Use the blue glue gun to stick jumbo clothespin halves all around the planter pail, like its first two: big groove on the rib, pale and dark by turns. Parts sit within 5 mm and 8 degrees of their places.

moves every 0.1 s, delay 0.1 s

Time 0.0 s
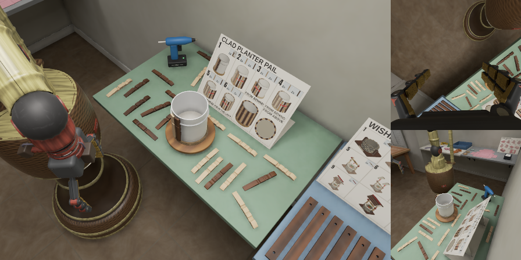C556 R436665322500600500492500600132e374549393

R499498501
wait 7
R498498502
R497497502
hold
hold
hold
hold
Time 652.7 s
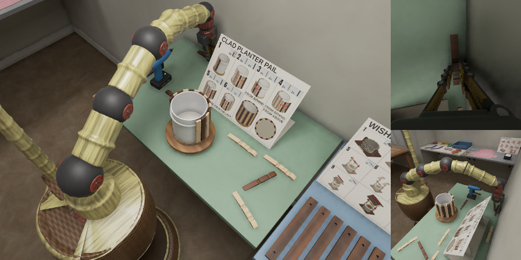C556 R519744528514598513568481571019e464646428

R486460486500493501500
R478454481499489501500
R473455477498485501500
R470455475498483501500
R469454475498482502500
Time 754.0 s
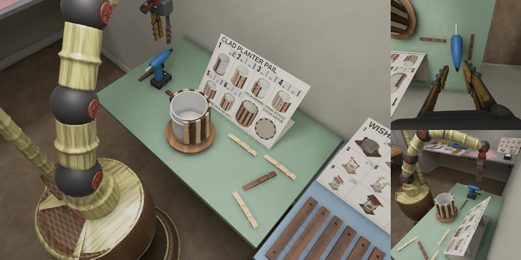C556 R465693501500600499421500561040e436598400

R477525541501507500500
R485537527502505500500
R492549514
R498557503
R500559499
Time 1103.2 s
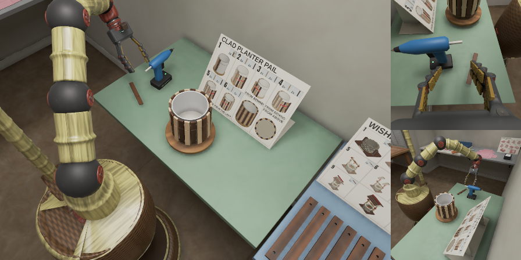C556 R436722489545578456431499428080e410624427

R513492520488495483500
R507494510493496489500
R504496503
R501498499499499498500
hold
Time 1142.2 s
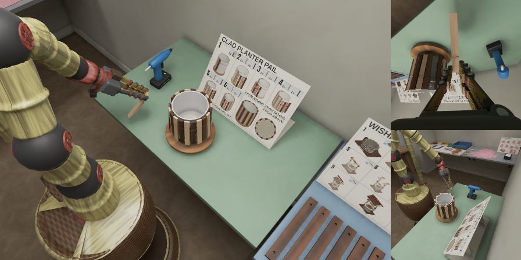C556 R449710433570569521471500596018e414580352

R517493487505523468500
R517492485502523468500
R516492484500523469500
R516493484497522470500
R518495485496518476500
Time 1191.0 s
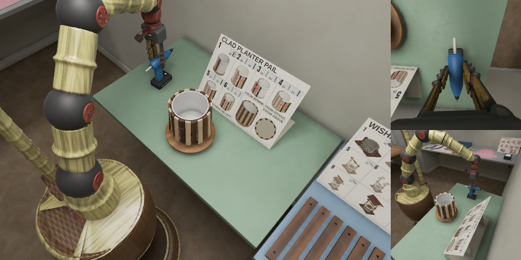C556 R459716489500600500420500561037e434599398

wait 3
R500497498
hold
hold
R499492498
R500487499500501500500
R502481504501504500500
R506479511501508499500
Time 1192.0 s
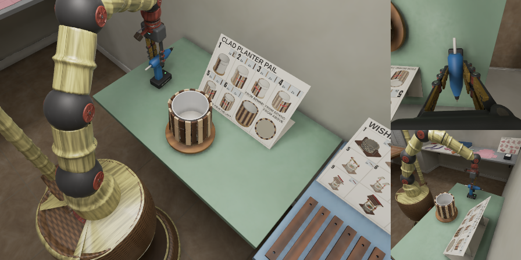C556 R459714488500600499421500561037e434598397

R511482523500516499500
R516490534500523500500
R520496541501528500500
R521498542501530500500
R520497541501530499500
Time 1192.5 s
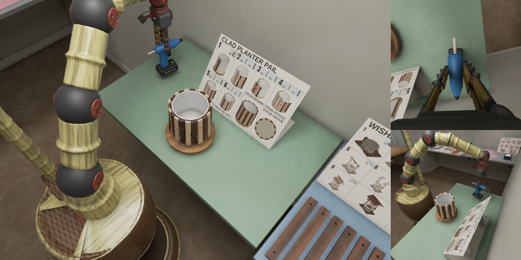C556 R467709505500600499449501586037e437606407

R518498539502528499500
R515502533502523499500
R511508523502517499500
R506512511501509499500
R502512503501503500500
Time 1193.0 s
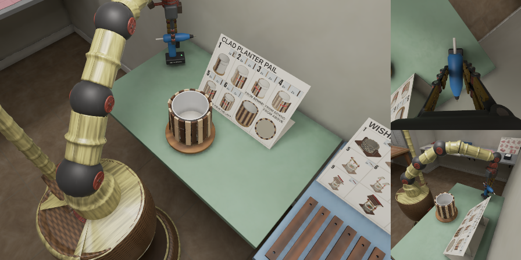C556 R475712522500600499488501599037e443622422

R499508499
R499505498500500500533
hold
hold
R500497498
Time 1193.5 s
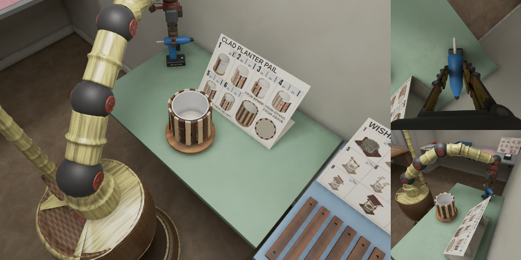C556 R475716523500600499490500599037e444625424

hold
hold
hold
hold
hold
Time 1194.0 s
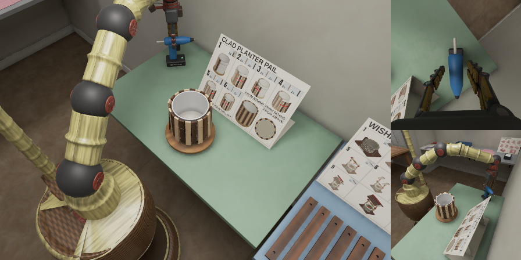C556 R475716523500600500489500599068e444625424

hold
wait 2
R500491498
R500483498
R500469498
R501461495
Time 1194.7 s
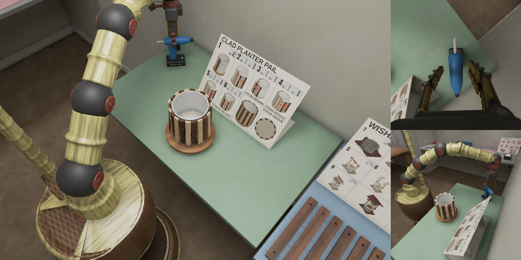C556 R475713523500600500489500599070e444624423

R505458485
R510462473
R516467459
R520471449
R522474444
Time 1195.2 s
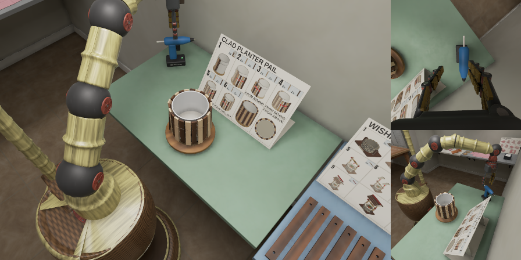C556 R479695513500600500489500599070e444612413

R522474444
R522476444
R522475444
R523477443
R523478442
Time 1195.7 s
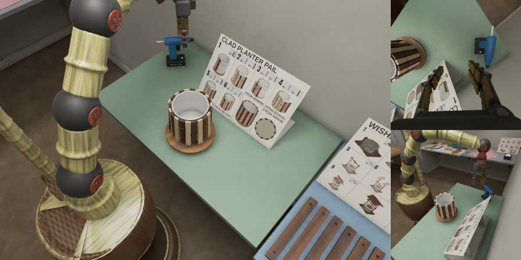C556 R489683487500600501489499599070e444595390

R523483441
R523488441
R524492440
R524494440
R524494440
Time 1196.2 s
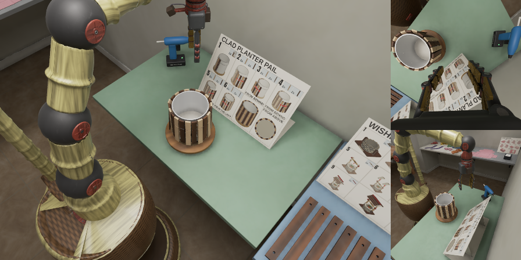C556 R502675454500600501489499599070e441586370

R524494440
R523494441499500500500
R522495445
R517496458
R511497473
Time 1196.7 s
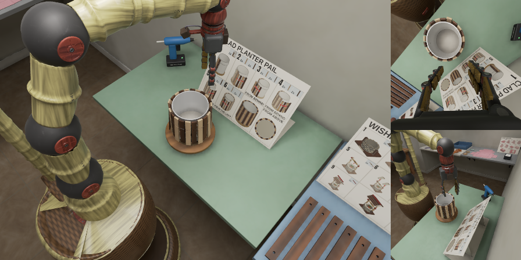C556 R514673424500600501489499599070e438581355

R505498487
hold
hold
hold
hold
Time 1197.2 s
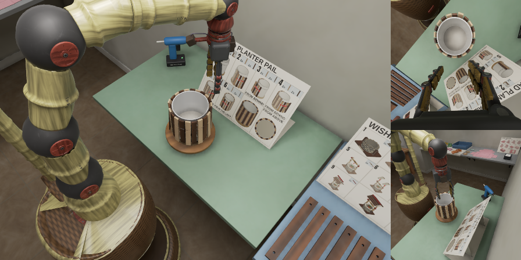C556 R517672417500600500489500599070e437581352

hold
hold
R500499499
hold
hold
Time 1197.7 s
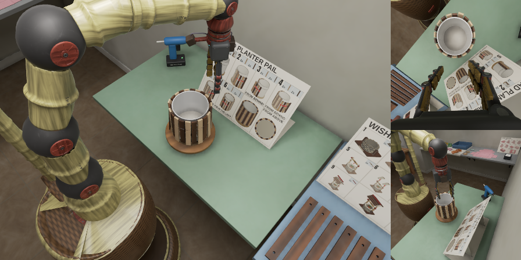C556 R517672417500600500489500599070e437581352

hold
hold
hold
hold
hold
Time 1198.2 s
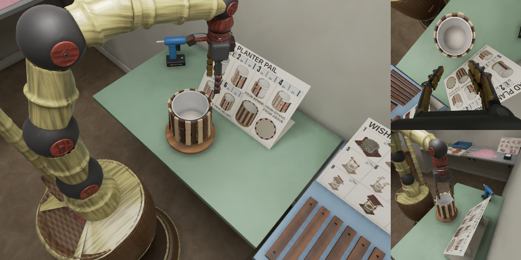C556 R517672417500600500489500599070e437581352

done
